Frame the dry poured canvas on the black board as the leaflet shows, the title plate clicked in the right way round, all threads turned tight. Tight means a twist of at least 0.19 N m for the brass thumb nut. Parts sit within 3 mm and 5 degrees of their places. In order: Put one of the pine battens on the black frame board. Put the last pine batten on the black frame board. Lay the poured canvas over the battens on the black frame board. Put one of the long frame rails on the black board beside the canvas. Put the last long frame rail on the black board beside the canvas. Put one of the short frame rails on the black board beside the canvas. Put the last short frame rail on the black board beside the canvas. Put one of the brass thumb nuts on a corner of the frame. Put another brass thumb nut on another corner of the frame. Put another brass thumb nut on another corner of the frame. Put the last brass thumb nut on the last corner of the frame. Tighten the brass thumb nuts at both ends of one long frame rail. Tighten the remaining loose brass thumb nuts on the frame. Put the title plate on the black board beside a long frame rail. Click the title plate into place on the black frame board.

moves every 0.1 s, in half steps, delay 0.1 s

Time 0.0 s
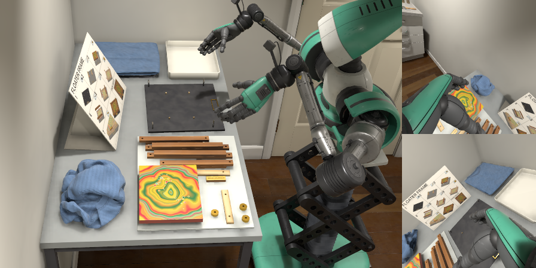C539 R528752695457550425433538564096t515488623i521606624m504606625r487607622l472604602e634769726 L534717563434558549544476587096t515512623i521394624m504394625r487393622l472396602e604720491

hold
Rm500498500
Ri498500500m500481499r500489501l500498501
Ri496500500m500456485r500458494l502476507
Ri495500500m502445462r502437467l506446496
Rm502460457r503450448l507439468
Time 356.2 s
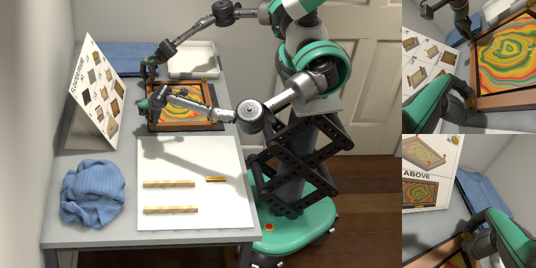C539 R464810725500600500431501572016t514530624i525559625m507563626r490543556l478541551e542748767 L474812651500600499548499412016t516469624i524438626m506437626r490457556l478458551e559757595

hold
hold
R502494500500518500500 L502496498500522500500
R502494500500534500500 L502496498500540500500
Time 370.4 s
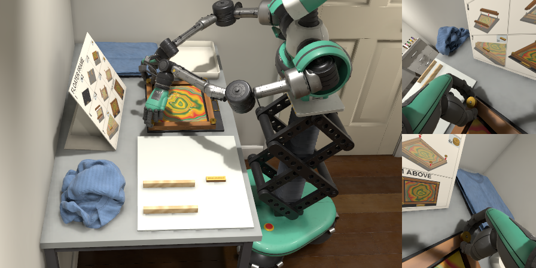C539 R465810725500600499429500570022t515528624i524564626m506565625r490541566l479539559e542748768 L473811651500600499539501592023t515473625i524436626m507435625r490459566l479461559e552758626

Rt500501500i500498500m500499500 Lt500495500m500505500
Rt501510497i499494498m500496498r500500498l500500499 L500502500500518500500t500494498i499507498m500502499r500500499
Rt502520493i498490496m500491495r500500497l500500497 L500502500500544500500t501484495i498513497m499507496r500500497l500500498e506508447
Rt502525491i498487495m499488495l501500497 L502502500500562500500t502476491i497516495m499511494l501500497
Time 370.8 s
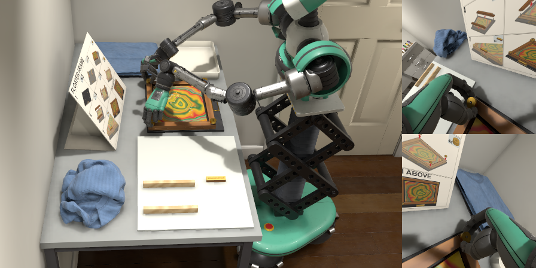C539 R465810725500600499429500570019t515529624i524562626m506564626r490541566l479539559e542748768 L473811651500600499544501590019t515471625i524436625m507437626r490459566l479461559e553759623

Rm499489495r500500497 L502500500500568500500t501475491m500511495r500500497
Rt502524491i498486495m499488495r500500497l501501498 L500500502500570500500t499476491i497515495m500510496r500500497l501499497
Rl500500498 L500498502500570500500t496476491e519496435
Rm500487495r500500497l500500498 L500498502500552500500t493477491m500509496r500500497l500500498
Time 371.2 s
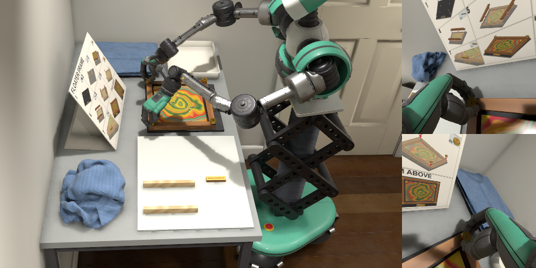C539 R465810724500600500429500570016t516531624i525561625m506563625r490540562l479539556e542748768 L473812651500600499581501559015t521469624i524438626m506439624r490459562l479461556e556760608

Rl500500498 L502498502r500500497l500500498
L502498502502506502500t490478491l500500498
Rr500501497l500501498 Lt489478491r499499497l500499498
hold
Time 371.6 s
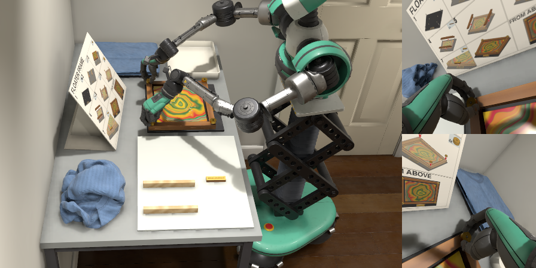C539 R465810725500600499429501570016t516531624i525560625m507563625r490540559l479540553e542748768 L473812651499600499592501539014t523468624i523438626m505440624r491459559l479460553e558760602

Lt488478491l500499499
L502498502500512498500
Rr500501499l500501499 L502498502500532498500t487478491r500499499l500499499
L502498500500544500500
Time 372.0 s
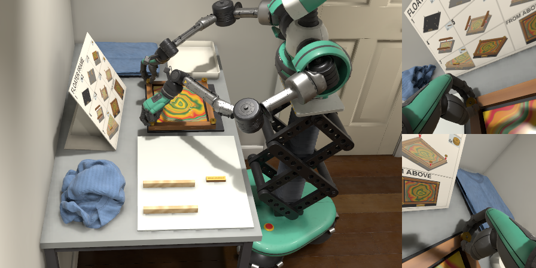C539 R465810725500600499429501570016t516530624i525560625m507563625r490541557l478541552e542748768 L473812652500600499595500532014t521467624i524439626m505438625r490459557l478459552e558760601

L502498498500546500500t486480492i498512496m501512495r500499499
Rm499488495r499501499 L501498496500534500500
hold
L501498492500504500500i499507497r500499500
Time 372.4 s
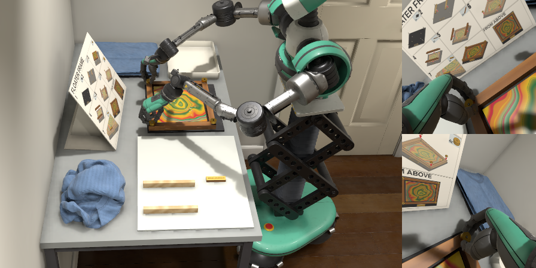C539 R465810724500600499429501570016t516530624i525560625m507562625r490542556l478542551e542748768 L473812653500600499600500506011t519466624i523443625m506437625r490458556l478458551e561759596

Li500503499m499513494
Li500499500m499514494
hold
hold
L499498490500496500500t493482492
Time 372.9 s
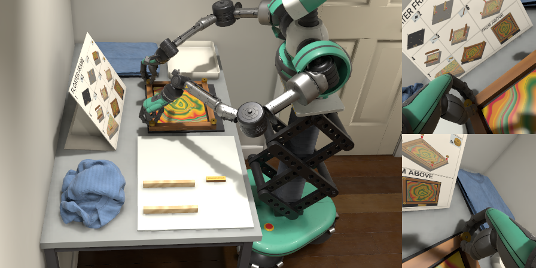C539 R465810724500600499429501570016t516530624i525560625m506562625r490543556l478542551e542748768 L474812653500600500600500504009t517466623i523447623m506436625r490457556l478458551e561759595

L499496490500484500500t495491497m500507497e494494503
Rt501519494i497491497m500492497 L499494490498472498500t500501500m500501500
Rt500507498i499497499m500497499 L499494490498466498500i500499500m500499500
R501498506500502500500t500499500i500501500m500501500 L499494492500466500500t500502500i500498500m500499500
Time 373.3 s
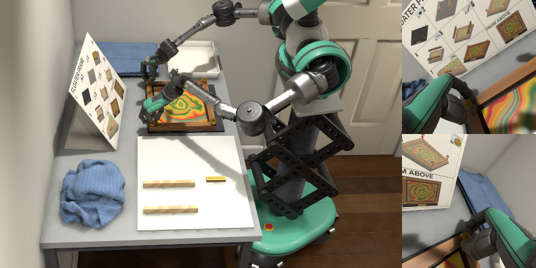C539 R465810724500600499429501570016t516530624i525560625m506562625r490543556l478542551e542748768 L474812652500600500599500511010t517466623i523447623m507435626r490457556l478458551e560759597

Rt500499500i501501500 L501496492500472500500t500502500i500498500m500499499
Rt500499500i500502500m500502500 L501498494498480500500t499503500i500497500m500498500
R501500504t500499500i500502500m500503500 L499500496498488500500t498507500i500489501m500494499r500500503l500500502
Rt499496500i500507500m500506500r500499501l500499501 L500500498500492500500i500486501r500500504l501502505
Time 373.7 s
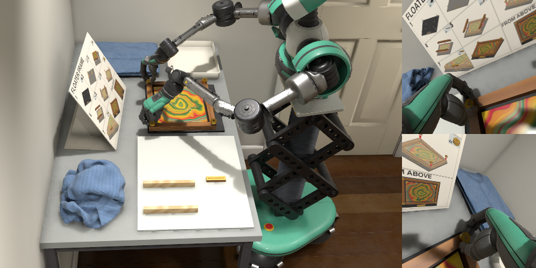C539 R465810724500600499429501571021t517526625i525561625m506563625r490543556l478542551e542748768 L473811652500600500595500531016t517469624i523443624m507433626r490457556l478458551e559760600

Rt498496499i500507500r501497503 Li500487501m500498500r500501504l500501503
Ri499506500m500504500r500498506l501498505 Li500496500m500502500r500504505l501502505
Rt499500500l501499504 Lr500503504
Rt500502500r500500503l501498504 Li500502500r500502503l501501504
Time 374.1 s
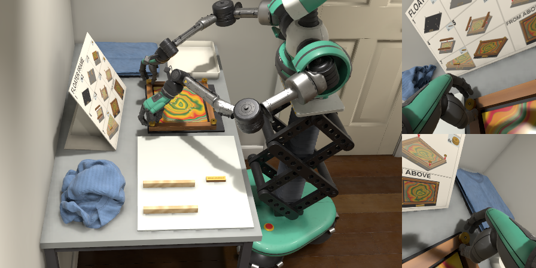C539 R465810725500600499429501571031t516522624i525568625m506568625r490540558l478541552e542748768 L473811651500600499593501536032t516475624i523429625m507428625r490458561l478460555e558760601

Rt500501500i500501500m500501500r500500502l500500504 Lt499502500i500500501m500499500r500500502l500500502
R501498496i500501500r500500502 L501500496
R501498492r500500502l501500502 L503500493r500499501
Rr500500502l501500501 L503498493t500500501r500499501
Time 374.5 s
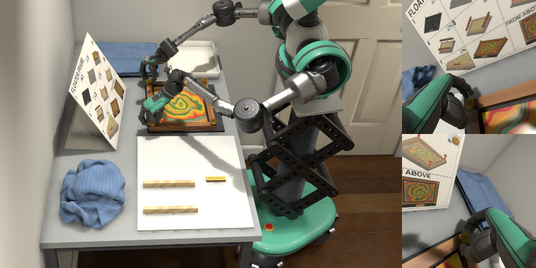C539 R465810725500600499429501571033t515523624i524570625m506570625r490540563l478539558e542748768 L473811651500600499593501536032t515477624i523429626m507429625r490461565l479461559e558760601

Rr500500502
Rr500500502 L502500498
R502500500
hold
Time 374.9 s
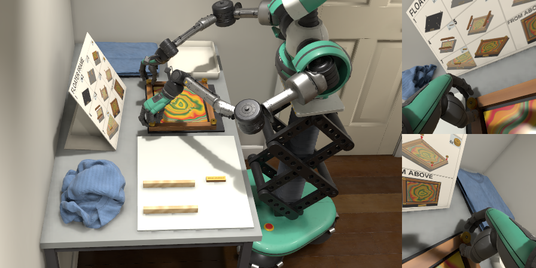C539 R465810724500600499429501571033t515523624i524571625m507570625r490540566l479539559e542748767 L474811650500600499593501536033t515477625i523429626m507429625r490460566l479461559e559760600

hold
L500498500500470500500t500499500i500501500m500501500
L500500500500440498500
L501500504500428498500e476496568
L500500502498426500500
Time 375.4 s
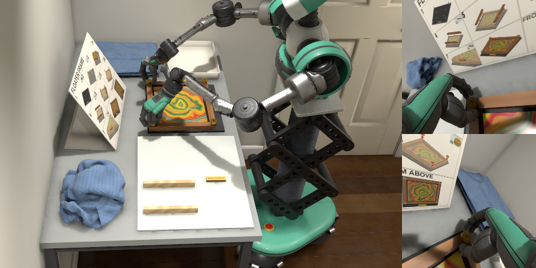C539 R465810723500600499429501571033t515523624i524571625m507570625r490540566l479539559e542748767 L474811650500600500584500555031t515476625i523430626m507430625r490460566l479461559e557761605

L500498500498428500500
L500498500500434500500
L500498502500458500500
hold
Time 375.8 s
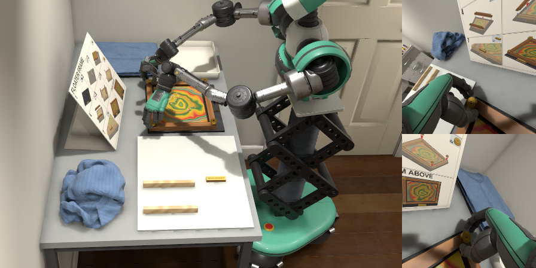C539 R465810724500600499429501571033t515523624i524571625m507570625r490540566l479539559e542748767 L474811650500600500544500590031t515476625i523430626m507430625r490460566l479461559e553759621

hold
L502500498
hold
Rt500501500i500499500
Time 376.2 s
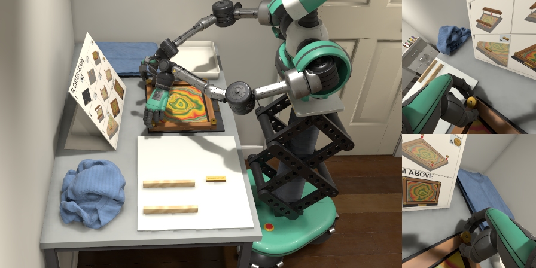C539 R465810724500600499429501571033t515523624i524571625m507570625r490540566l479539559e542748767 L474811650500600500538500593031t515476625i523430626m507430625r490460566l479461559e552758624

R498500500t500503500i499498500m500498500r500500499 L500502500
Rt500501500i500498500r500501500 Lt500496500i500504500m500503500
Rt500503500i500495500m500495500 L500502498t500494500i500506500m500505500
Rt499503500i500495500m500495500 Lt500494500i500506500
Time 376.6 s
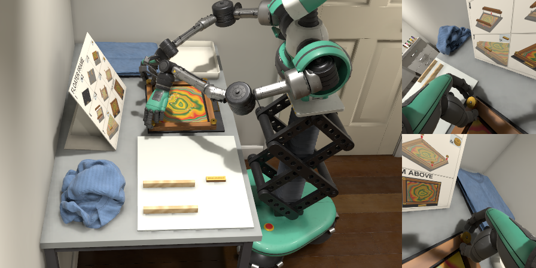C539 R465810724500600499429501571030t516525624i524569625m506569625r490540566l479539559e542748767 L474811650500600500538500592030t515476625i523431626m507431625r490460566l479461559e552758624

Ri500495500m500495500 L500502498500502500500t500494499i500506499m500505500
Rt500503500i500495500m500495500r500499500 Lt500494499i500506499m500505500
Rt500503500i500495500m500495500 L500502500t500498499i500501499m500505500
Rt500498500i500495500m500501500 L500502500498504500500t500494498i500503499m499502499
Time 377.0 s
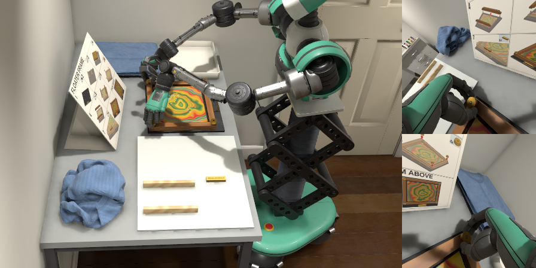C539 R465810724500600499429501571022t515527624i524564625m506564625r490541566l479539559e542748767 L474811650500600500539500592020t515472625i524436626m507436625r490460566l479461559e553759623

Rt500504499i499497499m500497499 L500502500498520500500t501483495i499508498m499506497r500500498l500500498
Rt501515496i499493497m499492496r500501498l500500498 L500500500500536500500t503473491i498513496m499510495r500500497l501500497
Rt502521494i498492497m499490496r500500497 L502500500500546500500t503471489i497515495m500512494r500500497
Ri499491497r500500497l501500497 L500500500500550500500r500500497l501499497e512502444
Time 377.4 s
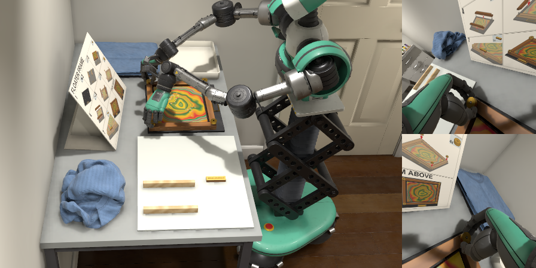C539 R465810724500600499429501571019t515528624i524561625m506562625r490540566l479539559e542748767 L474811650500600499551501586017t516470624i524437626m506438625r490460564l479461558e553760619

Rm500490496r500500497 L500500500500550500500t500473489i497516494m500511495r500500497
Ri498490497r500500497l501501498 L498498500500546502500t498473489r500500497l500500498
Rr500500497l500500498 L498498502500530502500t495473489m500509496r500500497l500500498
Rr500500497l500500498
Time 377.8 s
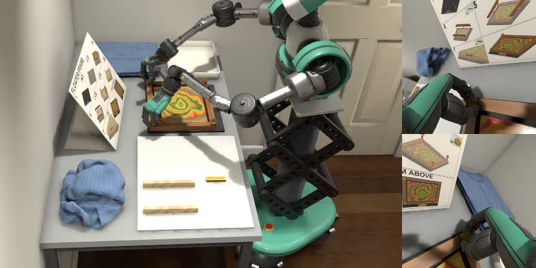C539 R465810724500600499429501571017t515530624i524560625m506562625r490540562l479539556e542748767 L474812650500600499576501566015t521469624i523437626m506440624r490460561l479460555e556760608

Rt501519494m499489496l500500498 Lt492474489r500499497l500499498
Rt501518494m499490496r500501497l500501498
Rl500501498 L498498502500506500500t491474489l500499498
L498498502500524500500t490474489r499499499
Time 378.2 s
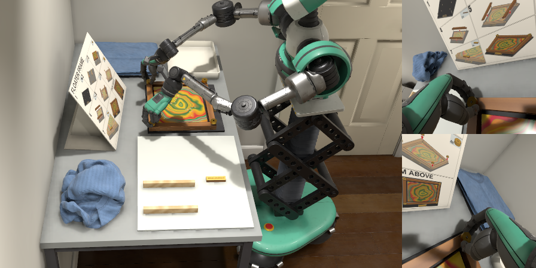C539 R465810724500600499429501571017t515530624i523560625m506562625r490540559l479540553e542748767 L474812650500600499581501559014t522468624i523437625m505441624r490459557l479459552e557761606

L498498502500538500500
Rr499501499l500501499 L499498504502530500500t488474489m500507497r499498499
hold
hold
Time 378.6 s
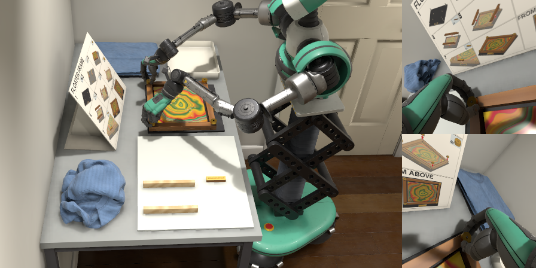C539 R465810723500600499429501571017t515530624i523561626m506562625r490541557l479541552e542748767 L474812650500600499589501545015t522468624i523437625m505441624r490458556l478459551e558761602

Rr500502499 L500498500t488475490i499515495m501511496
L500498498500504500500
L500498498500522500500e505492479
L502498500500538500500t488474489m500511495
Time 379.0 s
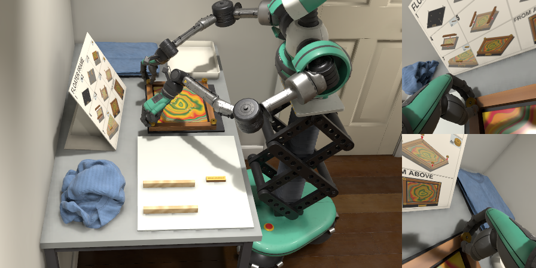C539 R465810724500600499429501571017t515529624i523560625m506562625r490543556l478542551e542748767 L474812650500600499591500542015t519468624i524438625m506438625r490457556l478459551e558760602

L502498498500530502500
Li498510496m500513494
L501498496500504500500
hold
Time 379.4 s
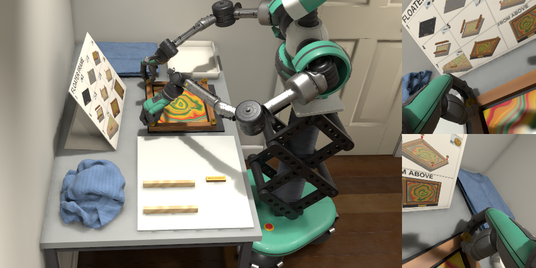C539 R465810724500600499429501571017t515529624i523560625m506562625r490543556l478542551e542748767 L474812651499600499597501525014t520468624i524441625m506437625r490457556l478459551e560760598

Rt501521493i499490496m500489495
Rt502525491i498488495m500487494 L501498496500504500500
Rt501518494i499491497m500490496 L501498496500522500500
L503498495500540500500
Rm499491496 L501498496500530500500
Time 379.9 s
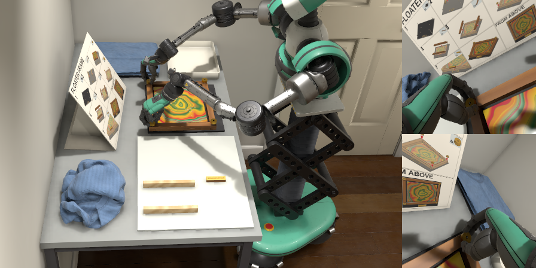C539 R465810724500600499429501571017t515529624i524560625m507562625r490543556l478542551e542748767 L474812651500600499598500518013t520468624i524441624m506437625r490457556l478459551e560759596

Rt500519494 L501498494500512500500
hold
hold
Rt501520494m500490496 L501498496500524500500i498509497m500515493
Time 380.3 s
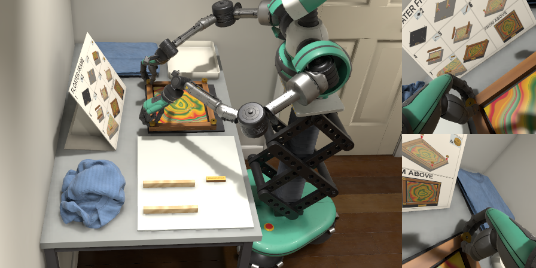C539 R465810724500600499429501571017t515529624i524560625m506562625r490543556l478542551e542748767 L474812651500600499600500506013t521467624i524440624m506437625r490457556l478459551e561759594

Rt500519494m500491496 L501498496500542500500
Rt501520493m499490496 L500498488498530500500t488477490i499505499
Rt501523492i497490496m499489496 L498496488
Rt501526491i497488496m499488495
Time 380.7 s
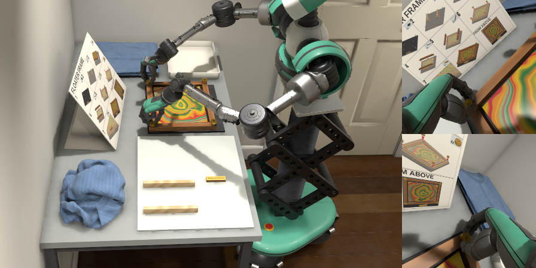C539 R465810723500600499429501571017t516529624i524560625m507561625r490543556l478542551e542748767 L474812652500600499599500486009t518465624i523445623m507436625r490457556l478459551e562759592

Rt501527490
L499498490500500500500
Ri498488495
Li500501499m499517492
